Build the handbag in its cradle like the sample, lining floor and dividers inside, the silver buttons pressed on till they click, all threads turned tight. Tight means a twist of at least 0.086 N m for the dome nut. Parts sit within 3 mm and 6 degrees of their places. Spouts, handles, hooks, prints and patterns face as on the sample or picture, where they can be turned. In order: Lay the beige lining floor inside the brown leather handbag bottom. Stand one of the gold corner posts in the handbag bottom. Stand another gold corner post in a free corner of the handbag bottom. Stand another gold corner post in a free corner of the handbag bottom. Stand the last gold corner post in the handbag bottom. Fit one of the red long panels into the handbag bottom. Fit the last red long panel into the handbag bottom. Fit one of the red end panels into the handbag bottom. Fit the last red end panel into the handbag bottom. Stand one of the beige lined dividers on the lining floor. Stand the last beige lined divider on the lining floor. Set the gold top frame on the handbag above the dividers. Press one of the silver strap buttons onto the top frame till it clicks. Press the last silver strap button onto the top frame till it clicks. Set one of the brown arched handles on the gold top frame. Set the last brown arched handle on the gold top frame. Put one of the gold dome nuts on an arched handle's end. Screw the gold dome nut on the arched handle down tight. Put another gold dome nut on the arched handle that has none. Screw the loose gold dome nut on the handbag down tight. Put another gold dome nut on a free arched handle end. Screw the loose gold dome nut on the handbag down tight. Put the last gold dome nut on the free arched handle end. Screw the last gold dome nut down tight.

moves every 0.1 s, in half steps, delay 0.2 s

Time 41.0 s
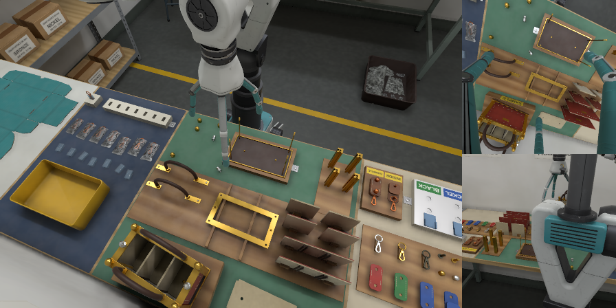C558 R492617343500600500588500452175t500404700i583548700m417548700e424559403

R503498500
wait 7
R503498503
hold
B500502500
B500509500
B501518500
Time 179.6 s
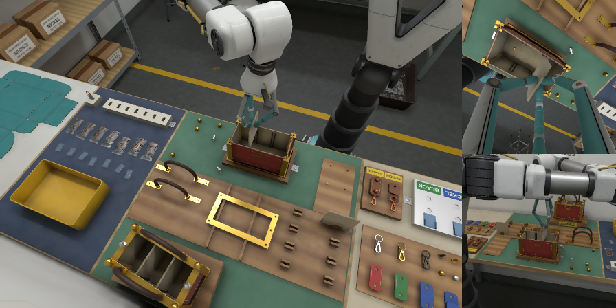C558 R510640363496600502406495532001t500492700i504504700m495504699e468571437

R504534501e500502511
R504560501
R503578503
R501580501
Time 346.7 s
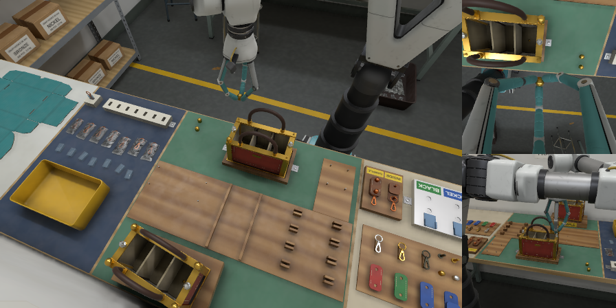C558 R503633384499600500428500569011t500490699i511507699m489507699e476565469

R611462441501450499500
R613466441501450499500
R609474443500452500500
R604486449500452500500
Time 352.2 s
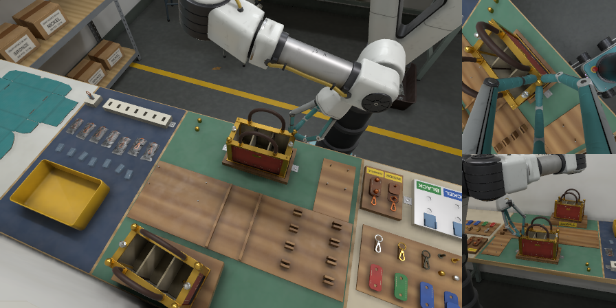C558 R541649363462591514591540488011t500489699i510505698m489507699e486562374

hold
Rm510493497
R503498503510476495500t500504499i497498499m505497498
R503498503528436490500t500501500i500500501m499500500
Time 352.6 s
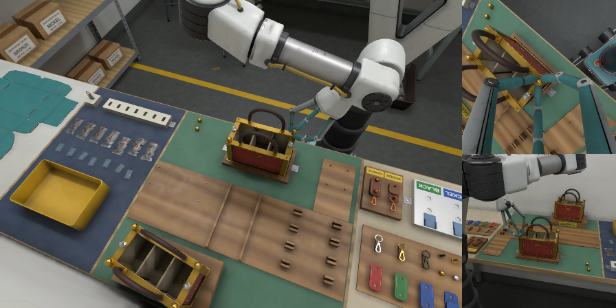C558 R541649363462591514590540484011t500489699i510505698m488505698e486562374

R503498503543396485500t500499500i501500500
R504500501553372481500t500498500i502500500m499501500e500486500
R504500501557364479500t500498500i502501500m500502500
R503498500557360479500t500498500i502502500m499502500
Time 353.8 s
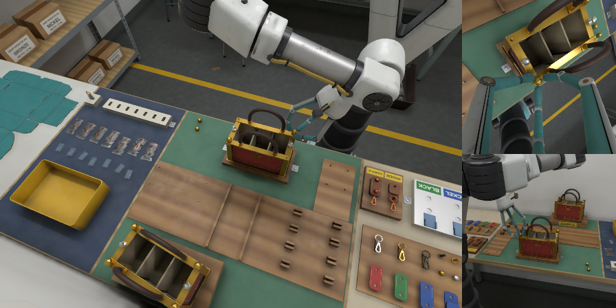C558 R542649363462591514475475594019t500484699i513507699m486507699e487557373

R501498501560360479500t500499501i501501501
R503498500558360478500m500501500e499484504
R504498501558360478500
R504498501558360478500
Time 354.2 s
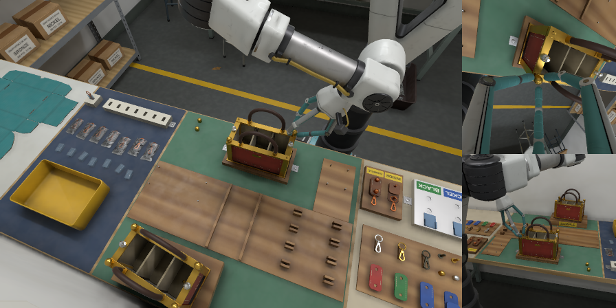C558 R541649363462591514417459538022t500483700i515508700m485508700e488555372

R503498503557358479500
R501498501558358478500
R503498500558360478500e499484504
R503498500560360479500
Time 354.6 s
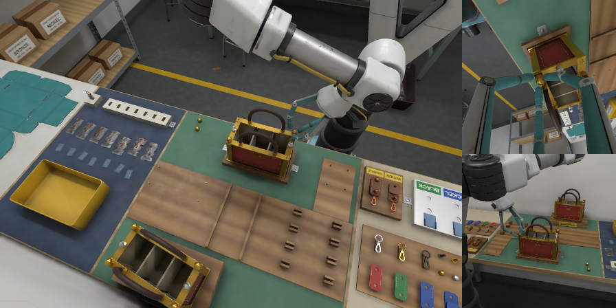C558 R542649363462591514419474447022t500482700i515508700m485508699e489552372

R503498500557360479500
R503498503557360479500
R501498501538406486500t500506500i496497500m504498501
R503498500504490498500m504498501
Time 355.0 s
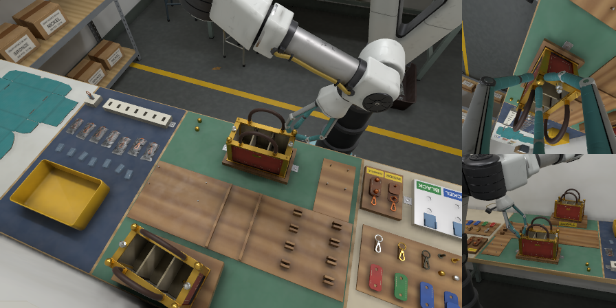C558 R542649363462591514470502405022t500482700i515509700m485508699e489550371

R503498500471570511500t500502500i499499500m501500500
R504498501450622519500t500501499i496498499m502499499e497504503
R501498501442640522500m503498499
R503498503440646524500t500501500i495499499
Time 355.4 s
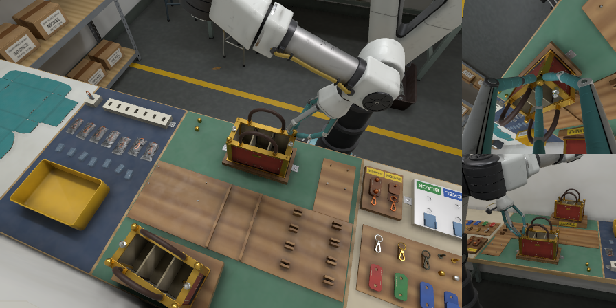C558 R542649363462592514476505403016t500487700i514507700m487508700e489550371

R501498501439646523500t500503499i494498498m504497498
R501498501439648523500t500507498i488495496m509495496
R501498501439646523500t500508497i487495495m509494496
R501498501439648523500e492510509
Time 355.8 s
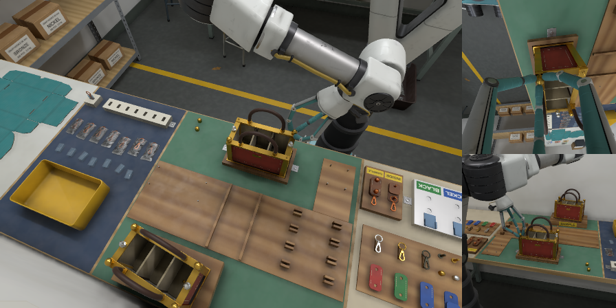C558 R542649363462591514416472453013t500489699i514505700m490506699e489552371

R501498501439646523500i486498495
R501498501437648524500
R500498503437648524500i485499496m506495498
R500498503439648523500e495514509
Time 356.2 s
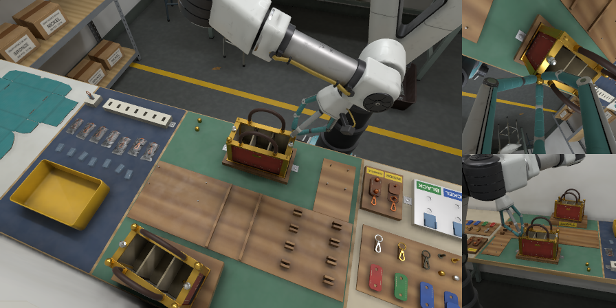C558 R542649363462592514421460547011t500489699i514504700m491506698e488554372

R500498503439648523500
R500498503440646524500
R500500503440648524500i488497496e495514506
R500500503440648524500
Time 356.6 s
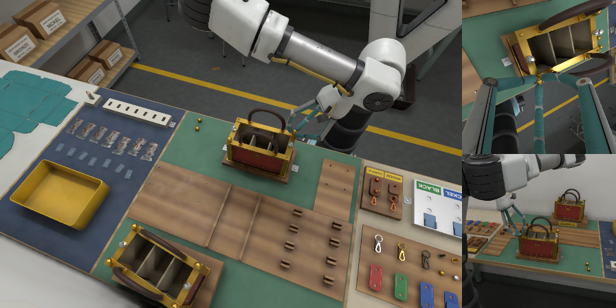C558 R542649363462592514477476595011t500488699i512505700m491505698e487556373

R500500503439648523500i491497496
R500500503439646523500
R502500504440646524500e495514506
R502500504440648524500t500509497m507494498
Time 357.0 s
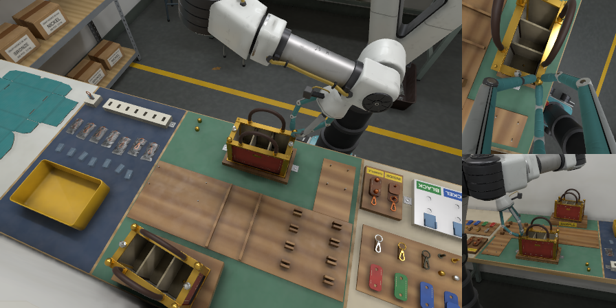C558 R542649363462592514563514576011t500488699i510504699m490506698e486559374

R503500503449624521500
R501500501467582513500i493497498m508493497
hold
hold
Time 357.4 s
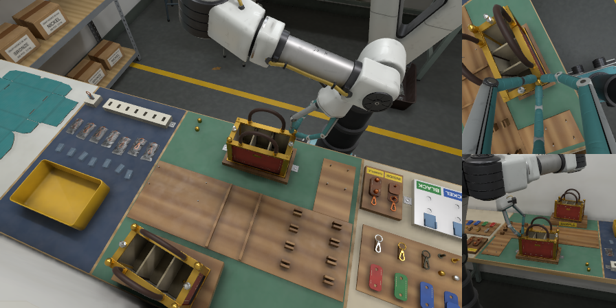C558 R542649363462591514592535517010t500489699i510504698m489506699e486561374

hold
hold
R503498500i494498499
hold
hold
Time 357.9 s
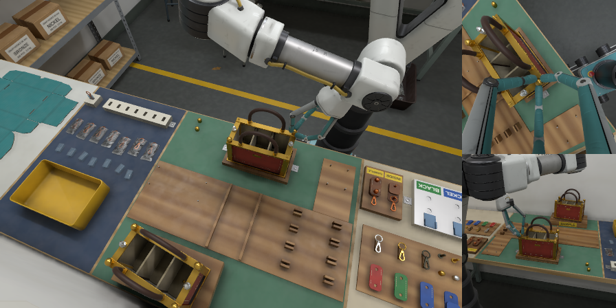C558 R542649363463592515593537505010t500489699i510504698m489506699e486561374

Rm509492496
R503498500500500500500
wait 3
R503500503503492500500
R503502503518454495500t500504499i497499500m504496499
R502504504536410487500t500499500i501500500m500501500
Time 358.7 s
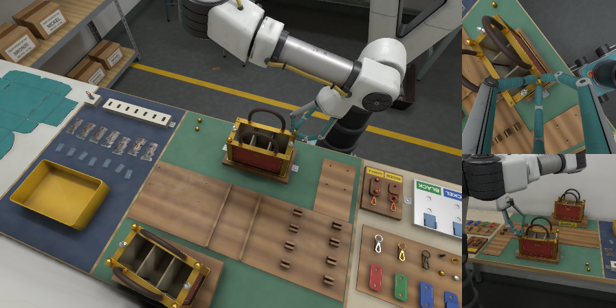C558 R542649363463592515593537506010t500490699i510504699m489506699e486561374

R502504504552376482500t500499500i501500500m499501500
R500502503557360479500t500499500i502501500e500486503
R501500501560354479500t500499500i502501500m499501500
R503500503561354477500t500498500i502501500m499502500
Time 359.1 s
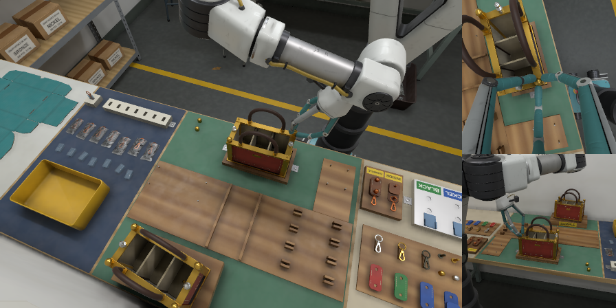C558 R542649363462591514576522561014t500487699i512505699m486506699e487560373

R503500503561352477500e501482501
R504500501561352477500t500499499
R503498500561352477500
R504498501561354477500
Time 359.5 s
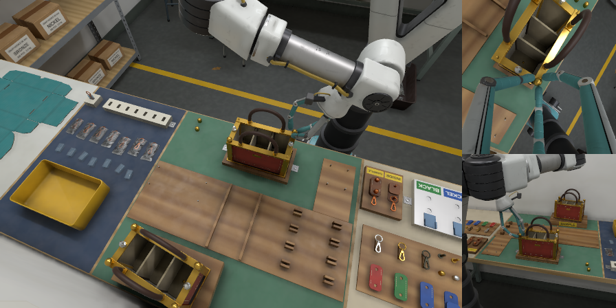C558 R541649363462591514508488599018t500484699i513506699m485508699e487557373

R504498501561354477500t500500501i501501500e499484501
R503498503561354477500t500499501i501502500
R501498501561352477500
R503498500561352477500
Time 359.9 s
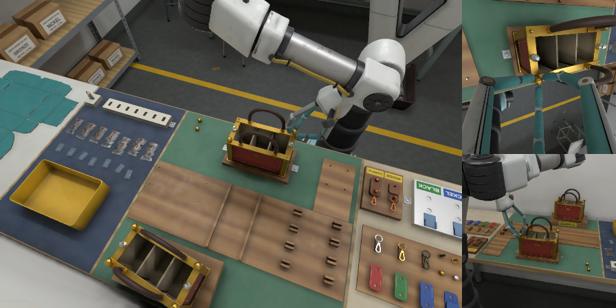C558 R542650363462591514441464573019t500484699i514506699m485508699e488556372

R503498500561352477500e499486504
R503498500561354477500i501501500m500501500
R503498500561354477500t500499500
R503498503561354477500e499482504
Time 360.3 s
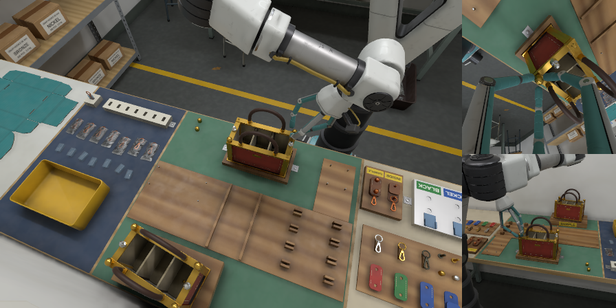C558 R542650363462591514408462494020t500484699i514508699m485508699e488554372

R503498503561354477500
R504498501561352477500
R504498501561352477500
R503498500556368481500t500502500i498499500m502498500
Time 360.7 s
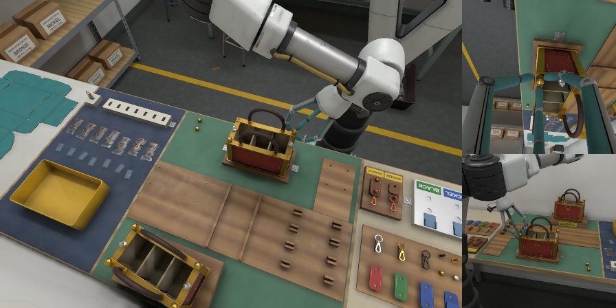C558 R542649363462592514449492414022t500483699i515508699m485509699e489551371

R501498501524442492500t500504500i496498500m504497500
R503498500487530505500t500504500e495498506
R503498500458600516500t500501500i499500500m502499500
R503498500446634521500t500503499i494497498m506497498
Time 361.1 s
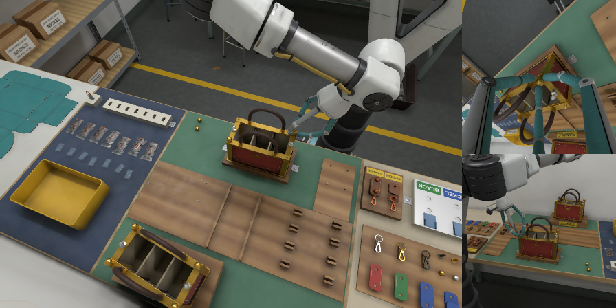C558 R542649363462591514496513401017t500486699i514507699m487507700e489550371

R503500503442644522500t500506497i490495496m510494495
R503498503439646523500m509494496
R503498503437646524500t500506498i489496496m510493496e490510507
R503498503437646524500t500505499
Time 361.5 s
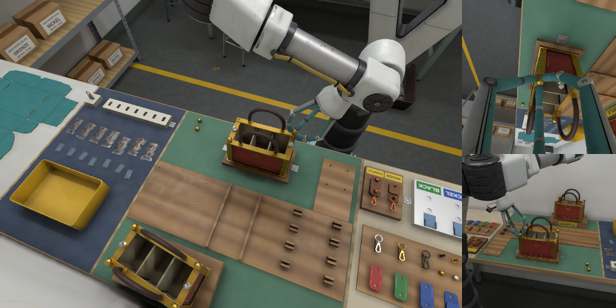C558 R542650363462591514427480435012t500489698i513505699m490507699e489552371

R501498501439648523500i488498496
R501498501439648523500i487499496m508493497
R501498501439648523500m507493497e492510506
R501498501439646523500
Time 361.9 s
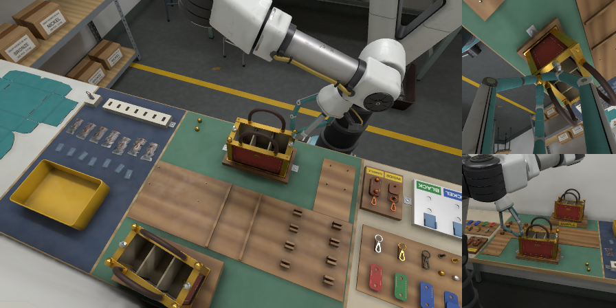C558 R542649363462592514410460516011t500489698i513504699m492507698e488554372

R501500501437646524500
R500502503439648523500
R501500501440648524500i489498497m505494498e496514504
R501500501440648524500
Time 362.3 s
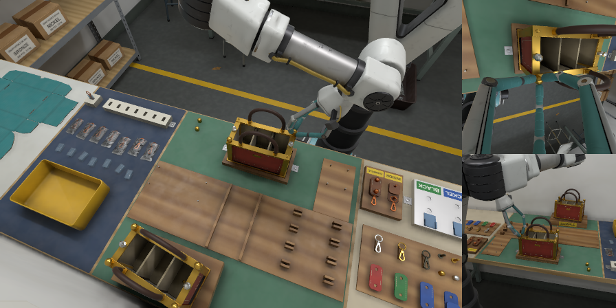C558 R542649363462592514458470586011t500488698i511506698m492506698e487556372

R501500501440648524500
R501500501437646524500t500508498i492497498
R500500503437646524500e493514507
R500500503437646524500t500509497m504494499
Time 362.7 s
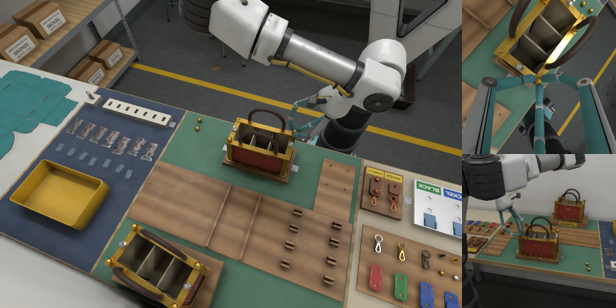C558 R542649363462591515528496596011t500487699i510505698m492506698e487558373

R500502503439648523500
R500502503443640521500i495498498m506492497
R500502503458604516500
hold
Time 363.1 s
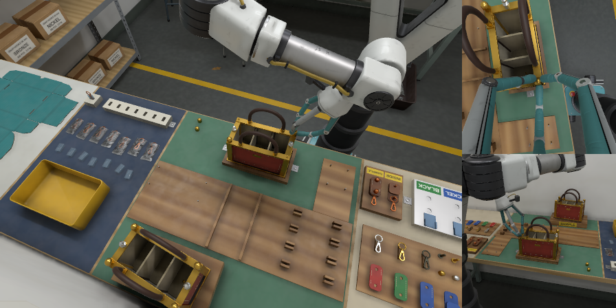C558 R542649363462591514586529542010t500487699i509504698m490506699e486560373

R501502501490524505500
Rm507490497
R500502503
hold
